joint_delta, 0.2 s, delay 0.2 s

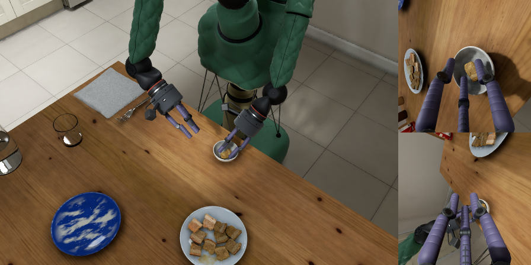R joints 93 12 17 111 77 62 60, 220 -605 181, 85 0 -53, -32 -79 -52, 23. L joints -56 77 20 61 70 25 35, 277 -508 37, -21 -67 -71, -72 60 -35, 39. Torso joints 211. Camera 672 -1105 1000, -41 48 -78, 76 65 0

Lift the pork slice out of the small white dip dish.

R500501500499500500500500 L500508502491506498495500
